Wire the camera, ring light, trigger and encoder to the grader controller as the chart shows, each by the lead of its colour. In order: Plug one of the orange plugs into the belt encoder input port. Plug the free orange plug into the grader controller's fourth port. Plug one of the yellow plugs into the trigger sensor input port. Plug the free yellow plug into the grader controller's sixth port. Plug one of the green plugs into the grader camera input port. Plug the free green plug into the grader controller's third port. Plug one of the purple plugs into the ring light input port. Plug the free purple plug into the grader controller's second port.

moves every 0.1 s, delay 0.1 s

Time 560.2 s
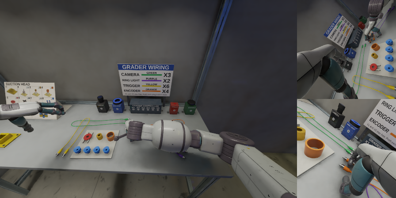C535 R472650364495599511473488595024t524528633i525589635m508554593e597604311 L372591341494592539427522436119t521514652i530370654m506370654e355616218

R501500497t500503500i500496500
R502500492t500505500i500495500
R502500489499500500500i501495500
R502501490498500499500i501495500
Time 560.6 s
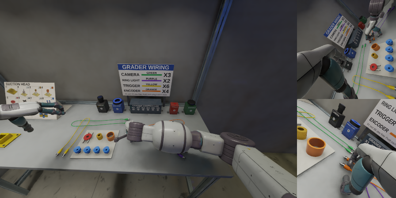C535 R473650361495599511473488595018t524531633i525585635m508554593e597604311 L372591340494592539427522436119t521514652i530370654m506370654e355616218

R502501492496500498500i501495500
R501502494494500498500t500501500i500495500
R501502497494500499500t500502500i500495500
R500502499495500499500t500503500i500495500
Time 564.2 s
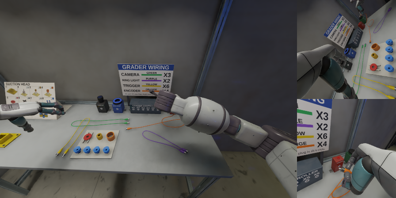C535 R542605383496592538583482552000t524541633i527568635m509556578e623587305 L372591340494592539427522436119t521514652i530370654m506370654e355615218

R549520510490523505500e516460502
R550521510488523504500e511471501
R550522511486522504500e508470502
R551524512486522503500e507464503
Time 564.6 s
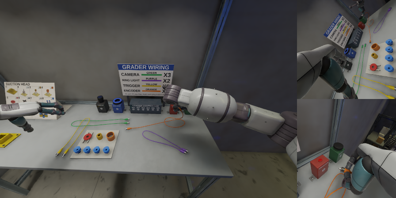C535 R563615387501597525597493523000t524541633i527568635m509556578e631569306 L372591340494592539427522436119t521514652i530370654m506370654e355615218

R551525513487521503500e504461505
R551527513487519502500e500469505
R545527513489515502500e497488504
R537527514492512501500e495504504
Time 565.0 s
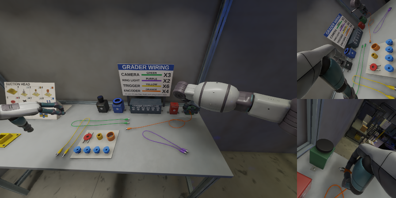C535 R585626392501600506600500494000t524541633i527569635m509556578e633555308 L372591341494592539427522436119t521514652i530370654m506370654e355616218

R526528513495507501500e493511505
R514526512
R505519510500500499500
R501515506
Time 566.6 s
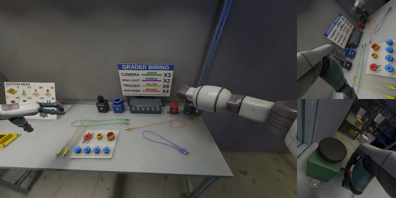C535 R595640400500600500598500482000t524541633i527569635m509556578e627561311 L372591340494592539427522436119t521514652i530370654m506370654e355615218

R501499505500502500500
R501500505500502500500
R500500506
R500500506
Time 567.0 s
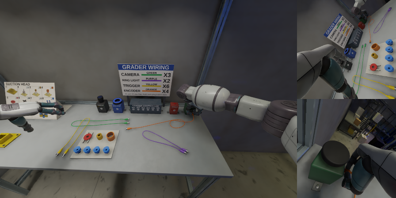C535 R595640402500600500598500480000t524541633i527569635m509556578e625561313 L372591340494592539427522436119t521514652i530370654m506370654e355615218

R500499506
R500500508
R499501509
R499501509
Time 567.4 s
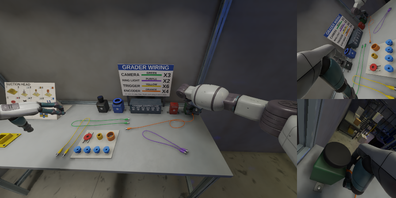C535 R595640404500600500598500480000t521542632i527569635m509556578e624561314 L372591341494592539427522436119t521514652i530370654m506370654e355616219

R500500509t506510496i503488492e494496505
R500500509
R500501501t505511496i502489493
R499500500
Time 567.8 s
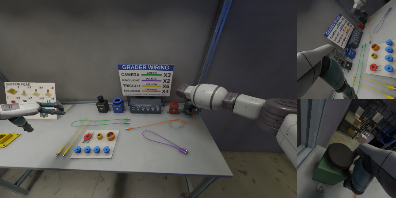C535 R595640406500600500598500479000t520543632i530568635m509556578e622561316 L372591341494592539427522436119t521514652i530370654m506370654e355616219

hold
hold
hold
hold
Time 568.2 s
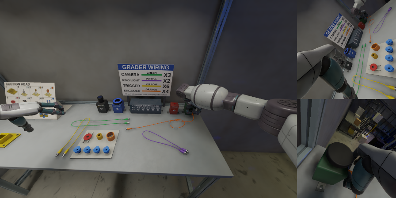C535 R595640405500600500598500480000t521543632i529569635m509556578e623561314 L372591341494592539427522436119t521514652i530370654m506370654e355616218

hold
R499500499
R499500496
R500500493
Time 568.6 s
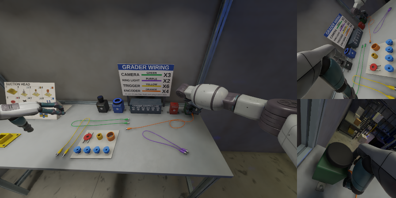C535 R595640404500600500598500480000t522543632i529569635m509556578e623561314 L372591340494592539427522436119t521514652i530370654m506370654e355616218

R500500491
Rt503510495i501488493
R500500497
hold
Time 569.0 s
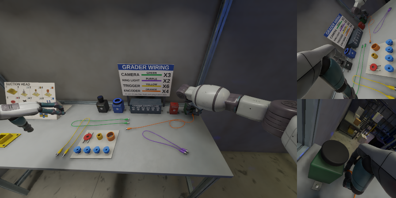C535 R595640402500600500598500480000t521543632i527569635m509556578e625561313 L372591341494592539426522436119t521514652i530370654m506370654e355616218

hold
hold
hold
R500500500500501500500
hold
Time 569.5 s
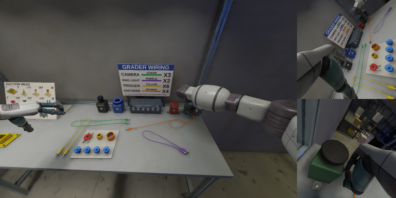C535 R595640401500600500598500480000t521543632i527568635m509556578e625561313 L372591340494592539427522436119t521514652i530370654m506370654e355616218

Rt502510496
hold
hold
R500499501500499500500
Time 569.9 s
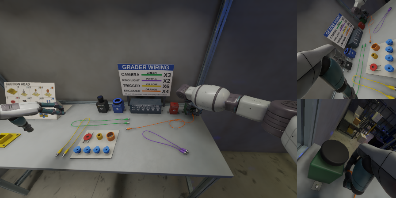C535 R595640401500600500598500479000t521543632i527568635m509556578e625561313 L372591340494592539427522436119t521514652i530370654m506370654e355616218

R501500503501498500500
R501500504502498500500
R501500504503497500500
R500500504503496500500
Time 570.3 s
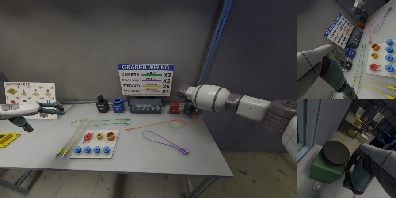C535 R595640403500600501598500481000t521542632i527568635m509556578e626561313 L372591340494592539427522436119t521514652i530370654m506370654e355616218

R501500504503496500500
R501500504504496500500
R501500504504496500500
R501501504504496500500
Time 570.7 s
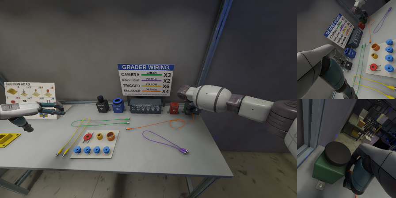C535 R595640405500600506599501487000t521542632i527568635m509556578e627561311 L372591340494592539427522436119t521514652i530370654m506370654e355616218

R501500505503497500500t501510496
R500500506502497500500
R499500507
R499500508501499500500
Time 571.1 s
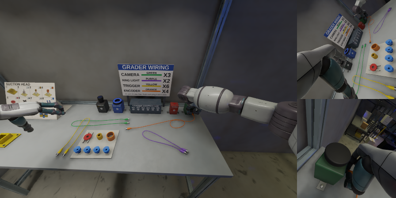C535 R596640406500599510600501492000t518543632i527569635m509556578e629561311 L372591341494592539427522436119t521514652i530370654m506370654e355616219

R498500509
R498500510
R500501501t510510496
hold
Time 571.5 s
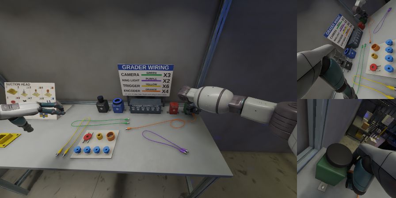C535 R596641408500599511600501493000t514544631i527568635m509556578e628561311 L372591341494592539426522436119t521514652i530370654m506370654e355616219

hold
hold
hold
hold
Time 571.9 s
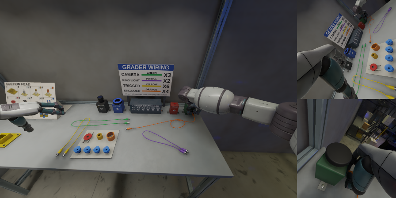C535 R596641407500599511600501493000t517543632i527568635m509556578e630561310 L372591341494592539427522436119t521514652i530370654m506370654e355616218

hold
R499500500
R499500496
R500500491
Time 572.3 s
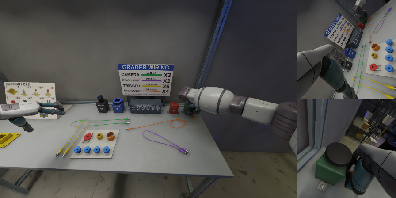C535 R596641406500599511600501493000t517543632i527568635m509556578e630561310 L372591341494592539427522436119t521514652i530370654m506370654e355616218

R500500485t505507498i502492496
R499499479498502500500t503504499i501496497
R498500474496505500500e506499495
R496502474495507499500i500495497e503499498
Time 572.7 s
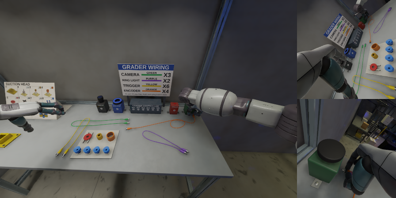C535 R596641400500599510600501492000t520542632i528568636m509556578e633561307 L372591340494592539427522436119t521514652i530370654m506370654e355616218

R495503474494507499500t502506498i501493496
R495505477494506499500t503507497i502492495
R496505481495505499500t502508497i502490495
R497508486t502510496i502489494
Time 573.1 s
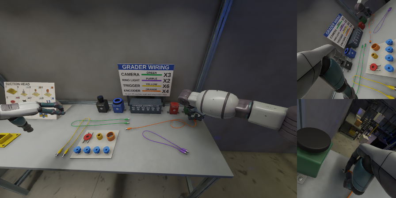C535 R594642389502600504598499482000t520542632i527569635m509556578e634562305 L372591340494592539427522436119t521514652i530370654m506370654e355615218

R497508491498502500500t502506498i501493496
R499507495499501500500t503504499i501495497
R499505499
R500503500
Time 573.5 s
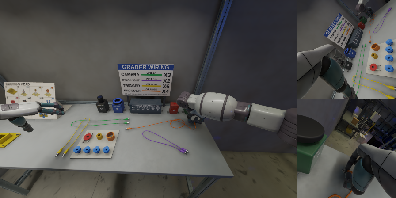C535 R593645384502600501598498479000t520542632i528569636m509556578e634564305 L372591340494592539427522436119t521514652i530370654m506370654e355615218

hold
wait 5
R501501499
R501504499
R500505500
